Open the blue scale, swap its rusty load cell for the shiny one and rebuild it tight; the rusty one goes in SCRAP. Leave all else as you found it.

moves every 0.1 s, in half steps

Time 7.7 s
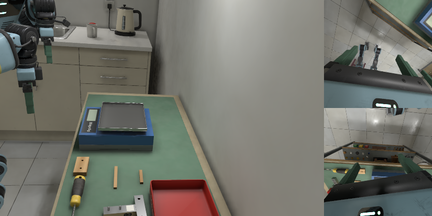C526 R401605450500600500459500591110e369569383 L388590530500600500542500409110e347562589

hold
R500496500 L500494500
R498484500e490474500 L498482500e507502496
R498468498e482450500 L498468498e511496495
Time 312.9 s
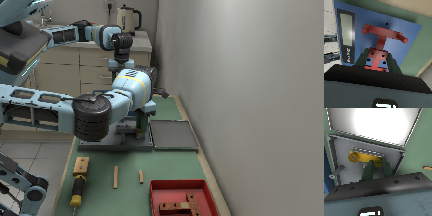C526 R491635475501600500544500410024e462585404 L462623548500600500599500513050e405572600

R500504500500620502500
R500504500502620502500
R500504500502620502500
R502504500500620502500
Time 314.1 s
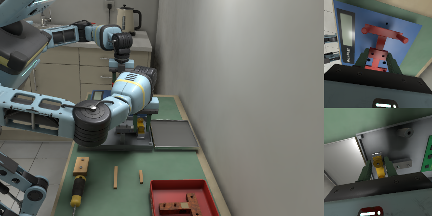C526 R491636475500600500401500485036e461590405 L462623548500600500599500513050e405572600

R500498498500492500500
R500498498500450500500
R500500500500406500500
R500500502500384500500
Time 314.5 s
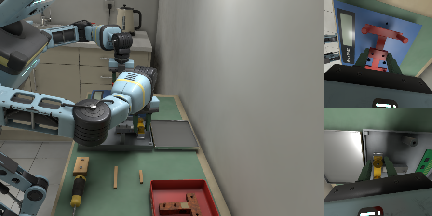C526 R491636475500600500413500451036e461589404 L462623548500600500599500513050e405572600

R500500500500380498500
R500498500500382498500
R500498500500380500500
R500500500500380500500
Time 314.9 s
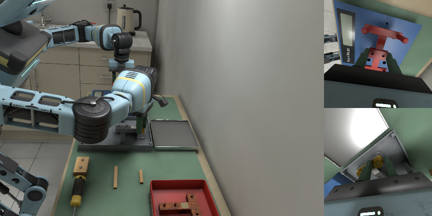C526 R491635475500600500482500402036e461587404 L462623548500600500599500513050e405572600

R500502500500380500500
R500500500502380500500
R500498502502380500500
R500500500500380498500
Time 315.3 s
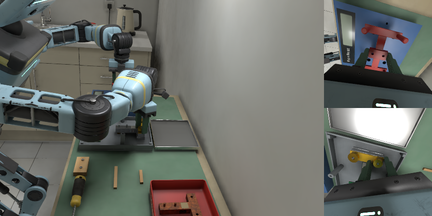C526 R491636475500600500566501424036e462586404 L462623548500600500599500513050e405572600

R500500500500380498500
R500500500500380500500
R500500500500380500500
R500500500502380498500
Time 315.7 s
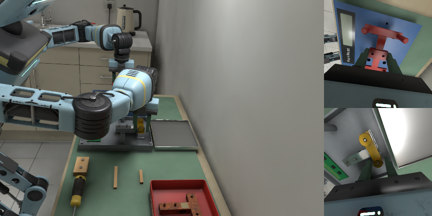C526 R491636475500600500600500504036e462584404 L462623548500600500599500513050e405572600

R500500500502382498500
R500500498500380500500
R500500500500380500500
R500500500500380498500
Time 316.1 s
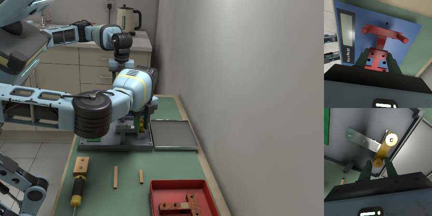C526 R491636475500600500560500580036e462583403 L462623548500600500599500513050e405572600

R500500500500380498500
R500500500500380500500
R500500500500380500500
R500500500500380498500
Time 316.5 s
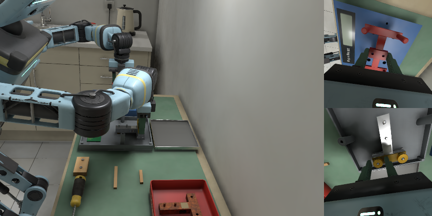C526 R491636475500600500476500597036e462582403 L462623548500600500599500513050e405572600

R500500500500390498464
R500500500500430500500
R500500500500474500500
hold
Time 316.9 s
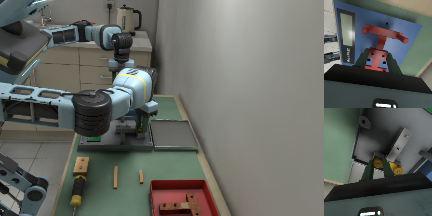C526 R491636475500600500430500571025e462582403 L462623548500600500599500513050e405572600

hold
hold
R500498500500550500500
R500496500500600500500
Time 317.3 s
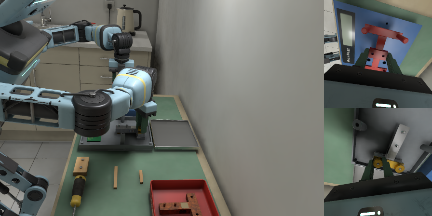C526 R491636475500600500449500586024e462582403 L462623548500600500599500513050e405572600

R500496500500618502500
R500496500500618502500
R500496500500620502500e500496500
R500496500500620500500
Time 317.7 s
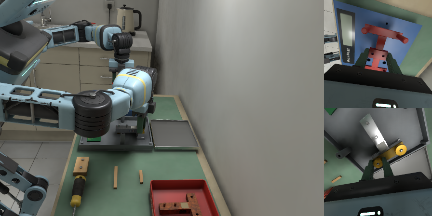C526 R491636475500600500534500594024e462582403 L462623548500600500599500513050e405572600

R500496500500620500500
R500496500500622502500
R500496500500620502500
R500496500500620500500
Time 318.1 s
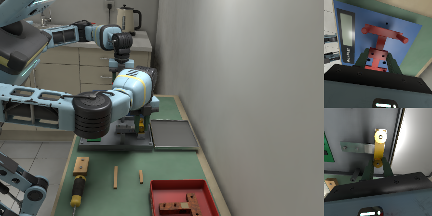C526 R491636475500600500595500532024e462583403 L462623548500600500599500513050e405572600

R500496498500620500500
R500496498500620502500
R500496498500620502500
R500496500500620502500
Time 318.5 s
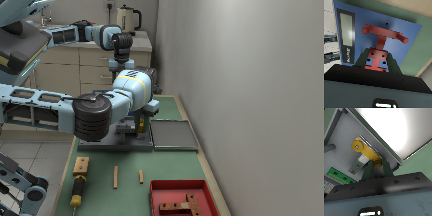C526 R491636475500600501590500457024e462585403 L462623548500600500599500513050e405572600

R500496500500620502500
R500496500500620502500
R500496498500620502500
R500496498500620502500
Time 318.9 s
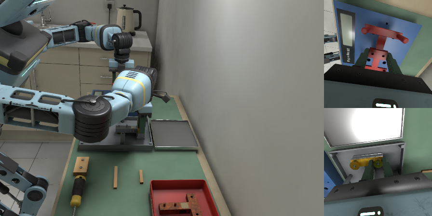C526 R491636475500600500512500401024e461586404 L462623548500600500599500513050e405572600

R500496498500620502500
R500496500500620502500
R500496500500620500500
R500500500500490500500
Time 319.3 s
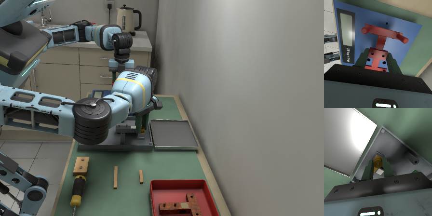C526 R492636475500600500438500421025e461588404 L462623547500600500599500513050e405572600

R498500500
hold
hold
hold
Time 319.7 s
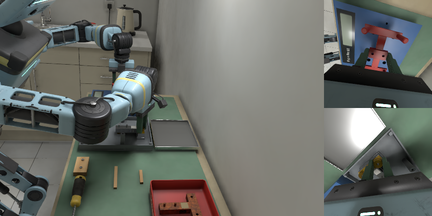C526 R492636475500600500462500408024e461588404 L462623548500600500599500513050e405572600

R498500500500546500500
R498498500500596500500
R498498500500618502500
R498498500500612502500
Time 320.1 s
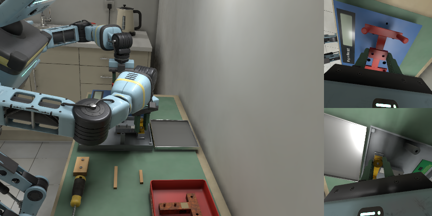C526 R491636475500600500414500449026e461589404 L462623548500600500599500513050e405572600

R500500500500572500500
R500500500500528500500
hold
hold
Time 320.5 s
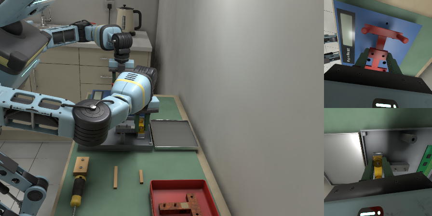C526 R491636475500600500405500468024e461590404 L462623548500600500599500513050e405572600

R500500500500502500512
hold
hold
hold
R500496500
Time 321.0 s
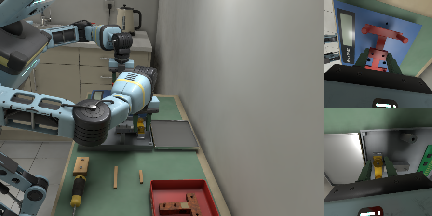C526 R491636475500600500405500469036e461590404 L462623548500600500599500513050e405572600

R498474500
R498450498500498500500
R497434488500490500500
R493434474500474500509e505456478 L500498494
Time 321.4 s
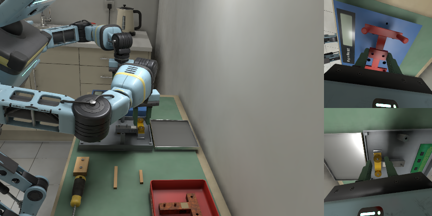C526 R491627474500600500406500466036e462585404 L462623548500600500599500513050e405572600

R490454459500440500500e502448456 L506500458
R488478447500408500516e499462444 L512500420
R487492437500394500500e493484434 L516500403
R483496433500390500508 L516498403
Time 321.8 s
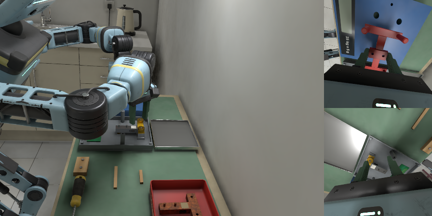C526 R489620466500600500433500425052e461578392 L464623536500600500599500512050e415572593

R483494433500390500500 L514498405
R481496433500390500507 L514500405
R483496433500390498500 L516500403
R483496433500390498508 L516500403
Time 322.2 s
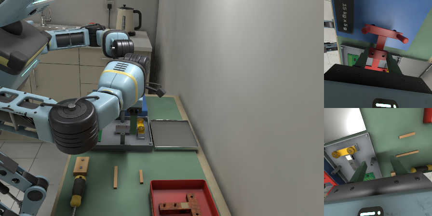C526 R485619449500600500519500402067e458578378 L468623513500600500599500513050e428571579

R483496433500390500500 L514500405e547494426
R483496431500390500507 L514500403e544492422
R483496433500392500500 L514498405e540496418
R483494433498390500508 L514502409e534500419
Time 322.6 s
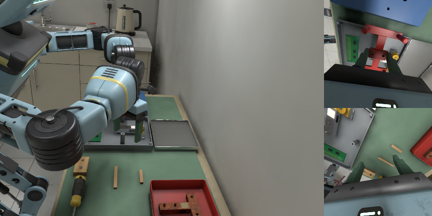C526 R481618435500600501584500446082e452579364 L471623492500600501599500513050e438571561

R483494433498392500500 L511512430e523502437
R485496437500398500500 L508522456
R490498461500434500500 L505530480
R497500488500474500500 L502536492
